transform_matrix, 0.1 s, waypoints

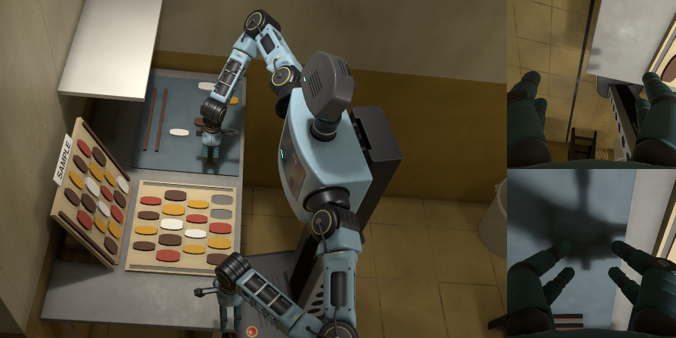R 266 -337 62, 0 1 -100, 20 98 1, 44, tips 19 -30 131, 19 30 131, -19 30 131, -19 -30 131. L 322 271 171, 0 0 -100, 0 -100 0, 112, tips 19 66 131, 19 -66 131, -19 -66 131, -19 66 131. Base. Camera 524 829 1628, -20 -55 -81, -97 20 11
right matrix: -0.979 0.204 -0.002 0.266 0.204 0.979 0.008 -0.337 0.003 0.007 -1.000 0.062; gripper: 0.044; thumb: 0.019 -0.030 0.131; index: 0.019 0.030 0.131; middle: -0.019 0.030 0.131; ring: -0.019 -0.030 0.131
left matrix: 1.000 0.001 0.003 0.322 0.001 -1.000 -0.001 0.271 0.003 0.001 -1.000 0.171; gripper: 0.112; thumb: 0.019 0.066 0.131; index: 0.019 -0.066 0.131; middle: -0.019 -0.066 0.131; ring: -0.019 0.066 0.131
base: 0.000 0.000 0.000

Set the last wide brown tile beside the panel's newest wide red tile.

right matrix: -0.976 0.218 0.002 0.262 0.218 0.976 -0.003 -0.408 -0.003 -0.003 -1.000 0.062; gripper: 0.043; ring: -0.019 -0.029 0.131
left matrix: 1.000 0.000 -0.001 0.322 0.000 -1.000 -0.001 0.271 -0.001 0.001 -1.000 0.171
